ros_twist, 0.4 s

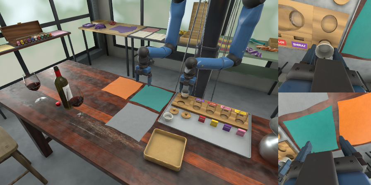R 450 -250 126, 0 0 -100, 0 -100 0, 94. L 317 25 74, 0 1 -100, 11 -99 -1, 59. Base. Camera 1229 299 724, -65 -49 -59, -59 80 -1

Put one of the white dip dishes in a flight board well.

right_twist: {linear: {x: 0.000, y: 0.000, z: 0.000}, angular: {x: 0.00, y: 0.00, z: 0.00}}
right_gripper: {position: 0.094}
left_twist: {linear: {x: -0.011, y: -0.003, z: -0.043}, angular: {x: 0.00, y: 0.00, z: 0.00}}
left_gripper: {position: 0.054}
cmd_vel: {linear: {x: 0.000, y: 0.000}, angular: {z: 0.000}}
